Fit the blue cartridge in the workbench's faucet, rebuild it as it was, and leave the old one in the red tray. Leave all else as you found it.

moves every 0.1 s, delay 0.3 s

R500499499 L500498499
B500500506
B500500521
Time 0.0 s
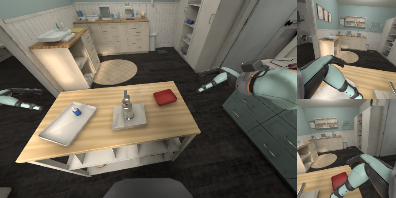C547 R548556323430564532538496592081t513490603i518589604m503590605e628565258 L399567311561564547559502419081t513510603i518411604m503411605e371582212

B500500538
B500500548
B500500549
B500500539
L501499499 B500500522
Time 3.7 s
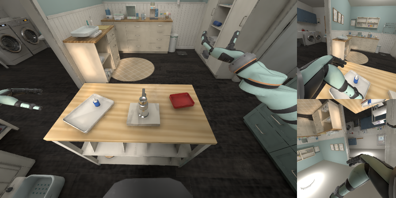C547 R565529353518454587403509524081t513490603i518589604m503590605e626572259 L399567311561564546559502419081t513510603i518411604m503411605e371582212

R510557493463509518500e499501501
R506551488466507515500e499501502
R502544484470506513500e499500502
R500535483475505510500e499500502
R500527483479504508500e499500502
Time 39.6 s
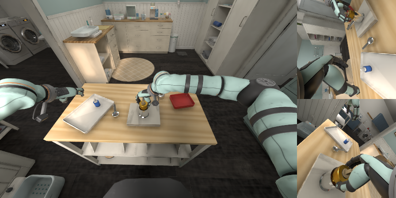C547 R493607338502600500411501547042t512512604i518567606m503567605e581553302 L408588333462582543425500433059t513497605i518425605m504425605e366562240

R501498499499455501500t500503500i500496500m500498500
R501498499500468501500t501499500i500501500m500501500
R502498499500486500500t501499500i500501500
R502498498500503499500t500498500i500502500m500502500
R502499498500523499500t500498500i500502500m500502500
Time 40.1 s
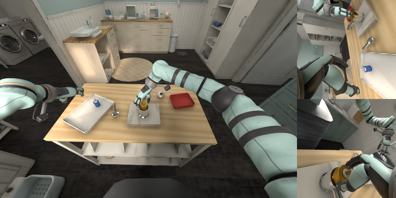C547 R493606338500600500417500444042t512512605i518568606m503567605e565561304 L408588333462582543425500433059t513497605i518425605m504425605e367562240

R501499499500540500500t500494500i500505500m500505500
R501498499500547500500e540493495
R501498498500549501500i500502500m500502500
R500498498500549501500
R500498498500549501500i500499500
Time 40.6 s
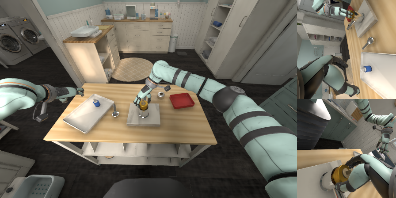C547 R493607338501600500407501462049t512509605i518572606m503571605e570561304 L408588333462582543425500433059t513497605i518425605m504425605e366562240

R500498498500549501500
R500498498500548501500
R501498498501548501500
R501498499501548500500
R500498499500549500500
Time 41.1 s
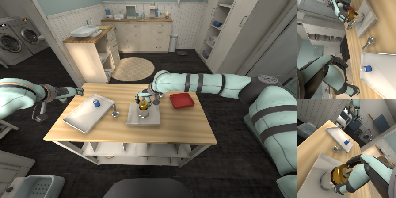C547 R493606338501600499415501552055t512505605i518574606m503573605e581548302 L408588333462582543425500433059t513497605i518425605m504425605e366562240

R500498499501549500500t500502500m500498500
R500498499501549499500t500507500i499494500m500495500
R500498499500548498500t500510500i499490500m500495500
R501498498500537498500t500504500m500495500
R501498498500522499500t500499500i500496500m500495500
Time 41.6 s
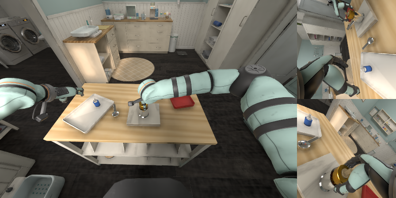C547 R493606338499600499491500600055t513505605i518573606m503573605e568542305 L408588333462582543425500433059t513497605i518425605m504425605e366562240

R501498499500492500500t502502500i500498499m500499500
R502499499500462500500t502508499i500495499
R502499498500448500500t501513498i500492498m500498499
R502498498500445500500i500491499e547519496
R502498499500445500500t498512498i500489498m500496499
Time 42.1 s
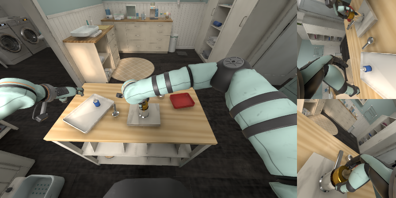C547 R493606338500600500542500591045t512509605i518567606m503566605e556538305 L408588333462582543425500433059t513497605i518425605m504425605e367562240

R501499499500445501500i500488499
R502499498500446501500t497511499
R502498499500447501500
R502498500500447501500
R502498500500446501500
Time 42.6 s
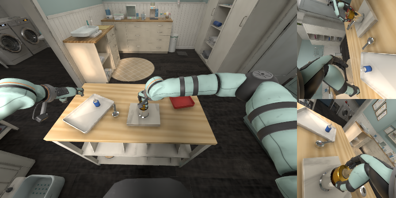C547 R493606338501600499439501579042t513512604i518567605m503566605e578547303 L408588333462582543425500433059t513497605i518425605m504425605e366562240

R502498500499445501500
R502498500499445501500t499509499i499489499
R501498499500454501500t500503500i499495500m500498500
R501498499500466501500t500499500i501500500m501500500
Rt500499500i500501500m500501500
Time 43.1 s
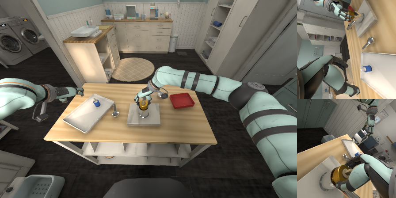C547 R493606338502600501400502500041t512513605i519567606m503567605e576557303 L408588333462582543425500433059t513497605i518425605m504425605e366562240

R501498499500501500500t500498500i500501500m500502500
R502499498500523500500t500498500i500502500m500502500
R502499498500543499500t500495500i500504500m500504500e537493496
R502498499500552500500t500495500i500505500m500504500
R501498499500554501500i499503500
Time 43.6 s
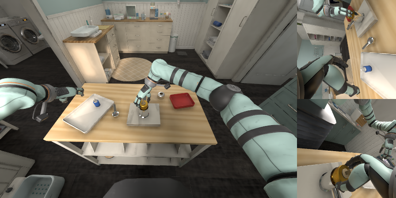C547 R493606338500600500417500445045t513511605i519570606m503569605e565560304 L408588333462582543425500433059t513497605i518425605m504425605e367562240

R500498498500553501500i499500500
R500498497500551501500
R500498497500551501500
R500498498501553501500i500500499
R500498500501554500500
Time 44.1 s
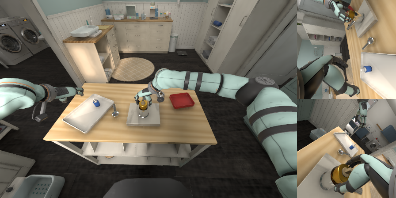C547 R493606338502600500406502534055t513506605i518574606m503573605e581549302 L408588332462582543425500433059t513497605i518425605m504425605e366562240

R500497500501555500500i500501500m500499500
R500498499501555499500t500505500i500496500m500495500
R500498499501554499500t500509500i500495500
R500497499501545499500t500504500i500491500m500495500
R501498498501530499500t500499500i500495500m500495500
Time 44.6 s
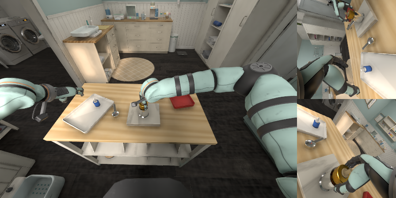C547 R493606338499600499480501598055t513506605i518574605m503573605e570540304 L408588333462582543425500433059t513497605i518425605m504425605e366562240

R501498498500516499500t501499500i500498500m500498500
R501498499500506499500t501505500i500499500
Rt501510499i499495499m500499499
Rt501513498i499493499m500497499
hold
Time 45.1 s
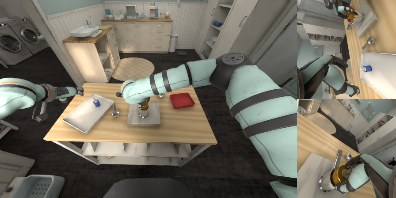C547 R493606338500600500547500588045t512509605i518567605m503566605e551534304 L408588333462582543425500433059t513497605i518425605m504425605e367562240

Rt500513498i500491499m500495499
hold
hold
R502498499500477500500
R501499499499454500500
R502499499500446501500e550519501
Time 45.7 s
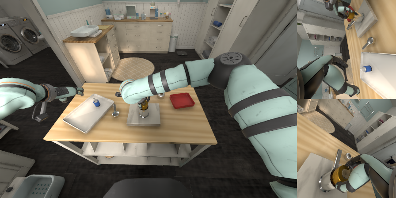C547 R493606338500600500548500588042t513511604i518566605m503565605e550534304 L408588333462582543425500433059t513497605i518425605m504425605e367562240

R502498498500445501500
R502498498500445501500
R501499498500445501500
R502499498500447501500
R502498499500449501500
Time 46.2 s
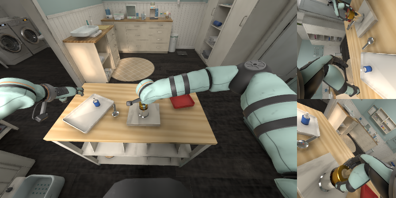C547 R493606338501600500475500597042t514511604i518566605m503565605e570541304 L408588332462582543425500433059t513497605i518425605m504425605e366562240

R502498500500449501500
R502499500500449500500
R502498499499447501500t498511499i499489499
R501498499499446501500t498509499i499490499
R501498499500453501500t499504500i500495500m501497500
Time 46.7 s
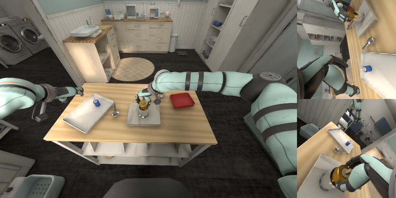C547 R493606338501600500408501540042t513513604i518567605m503566605e581549302 L408588332462582543425500433059t513497605i518425605m504425605e366562240

R501498498500465501500t501500500i501500500m500499500
R502498498500482500500t501499500i500501500m500501500
R502499498500499500500t501498500i500502500m500502500
R502499498500521500500t500498500i500502500m500502500
R502498499500541499500t500496500i500504500m500504500e534492496
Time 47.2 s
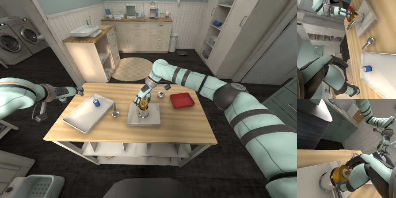C547 R493606338499600500416500446043t513512605i518568606m503567605e566559305 L408588332462582543425500433059t513497605i518425605m504425605e367562240

R502498499500552499500t499495500i500504500m500504500
R501498499500555500500m501503500
R500498498501553501500
R499498497501549502500i500499500
R499498497500548502500
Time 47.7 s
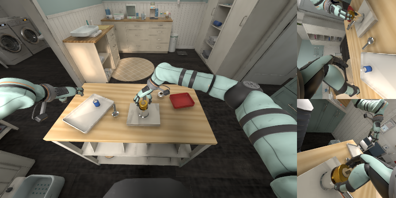C547 R493606338502600500400502492052t514508605i518573606m502571605e576555303 L408588332462582543425500433059t513497605i518425605m504425605e366562240

R500498498500550501500
R500498499501552501500
R500498500501553500500
R500497499501554499500t500504500i499496500m500496500e453483504
R500498499501555499500t500505500i499491500m500495500
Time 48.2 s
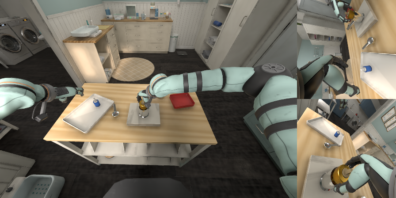C547 R493606338501600499430501571055t513506605i518573606m503573605e577540303 L408588333462582543425500433059t513497605i518425605m504425605e366562240

R500498499501550499500i500496500m500495500
R500498498501535499500t500504500i500495500m500495500
R501497498500511499500t500499500i500499500m500498500
R502498499500478500500t500504500i500496500
R502499499500455500500t500509499i500493499m500499499
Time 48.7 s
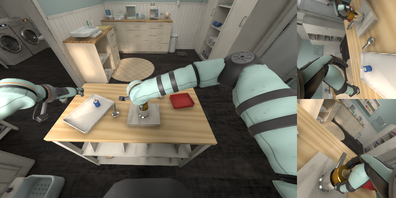C547 R493606339500600500532500595046t513509605i518567606m503568605e555533304 L408588333462582543425500433059t513497605i518425605m504425605e367562240

R502498498500447500500t500513499i500491499m500497499e548518501
R502498498500445501500
R502499498500444501500t499513498i499490498m500495499
R502499498500446501500t498512498i499489498e531510494
R502499499500449501500t498511498
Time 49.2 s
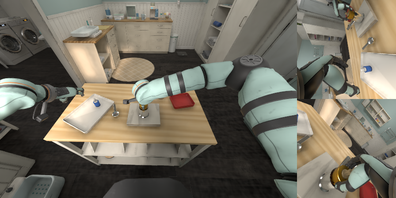C547 R493606338501600499489501599043t514511605i518566606m503566605e566537305 L408588333462582543425500433059t513497605i518425605m504425605e366562240

R502498500500451501500e511518498
R502498500500449501500e503537500
R502498500500447501500
R502498500500445501500
R502498499500446502500t499508499i500491499m500496499
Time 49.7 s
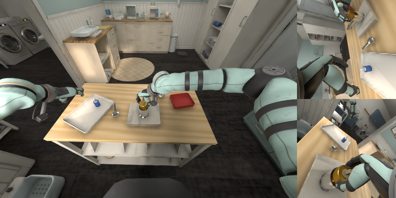C547 R493606338502600500411502545042t514512604i517567605m503567605e580544302 L408588333462582543425500433059t513497605i518425605m504425605e367562240

R501498499499456502500t499502500i500497500m500498500
R501498499500470501500t500499500i500501500m500501500
R502498499500487500500t500499500i500501500
R502498499500505499500t500498500i500502500m500502500
R501498499500527499500t500497500i500502500m500502500
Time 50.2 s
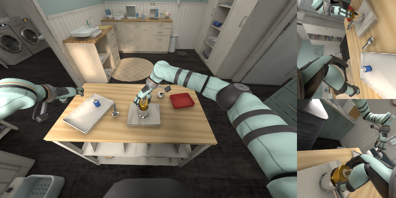C547 R493606338500600500409500458042t514513604i518567605m503567605e568559304 L408588333462582543425500433059t513497605i518425605m504425605e367562240

R501499499500546500500t500494500i500505500m500505500e539491495
R502499499501554500500t499495500
R501498498501554500500t499497500i500502500m501502500
R500497497500551501500
R500498497500548502500i500499500
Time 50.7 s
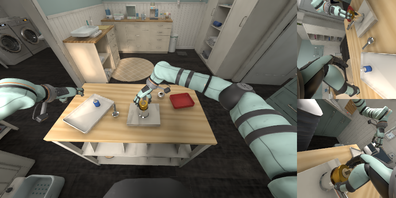C547 R493606338501600500403501478050t514509604i518572605m503571605e574557304 L408588333462582543425500433059t513497605i518425605m504425605e366562240

R500498498500549501500
R500498499501550501500
R500498499501552500500
R500498499501554500500t500501500
R500498499501555499500t500505500i500494500m500495500
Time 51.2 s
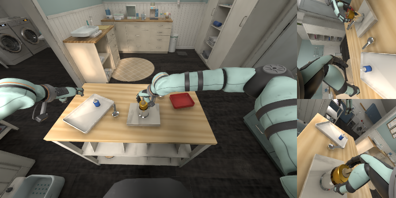C547 R493606338501600499427502568055t513506604i518574605m504573605e579541303 L408588333462582543425500433059t513497605i518425605m504425605e366562240

R500498499500554499500i500490500
R500498498501545499500t500505500i500496500m500495500
R501497498501530498500t499500500i500495500m500495500
R501498498500516499500t500501500i500498500m499500500
R501498499500506499500t500506500i500495500m500499500
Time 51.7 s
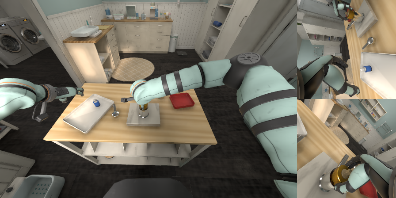C547 R493606338499600499510501599050t513508604i518570605m504571605e558534305 L408588333462582543425500433059t513497605i518425605m504425605e366562240

Rt501512499i500493499m500499499
R501498498500500500500t501513499i499492499m500497500
Rt501514498i499490498m500496499
hold
Rt502513498m500496499
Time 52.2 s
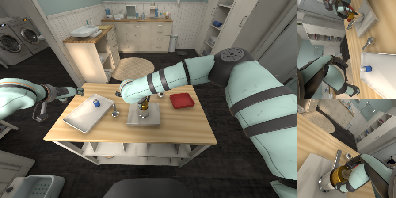C547 R493606338500600500548500588042t512511605i518566606m504566605e549531303 L408588333462582543425500433059t513497605i518425605m504425605e366562240

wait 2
R502499499500486500500
R502499499500463500500
R502498499500450501500e548516503
R502498499500446501500
R501499499500445500500
R501499498500445501500t498512499i500489499
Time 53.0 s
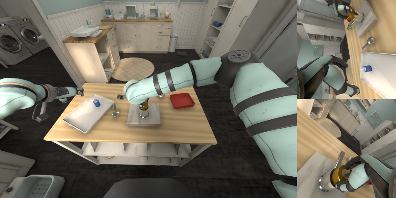C547 R493606338501600500524500597041t514512604i517566605m503565605e557534305 L408588333462582543425500433059t513497605i518425605m504425605e367562240

R501499498500447501500
R502499498500449501500
R502498499500451501500e508523499
R502499500500449501500
R502499500499446501500
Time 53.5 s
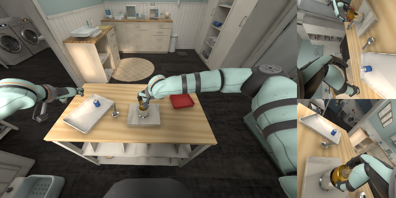C547 R493606338502600500429501570041t514512605i518567605m503566605e578542303 L408588333462582543425500433059t513497605i518425605m504425605e366562240

R502499499499445501500
R501499498499449501500t499506499i500492499m500497500
R501499499500460501500t500501500i500498500m500499500
R501498499500475501500t501499500i500501500m500501500
R502498498500492500500t500499500i500502500
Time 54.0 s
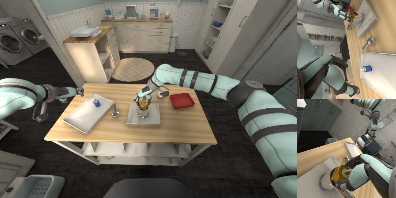C547 R493606339501600500401501489041t513513605i518568606m503567605e574556304 L408588333462582543425500433059t513497605i518425605m504425605e366562240

R502499498500512499500t500498500i500502500m500502500
R502499499500534499500t500497500i500502500m500503500
R501499499500549500500t500494500i500505500m500506500
R501498499500554500500m501506500
R501498498501554500500t499497500i500502500m501502500e522466496
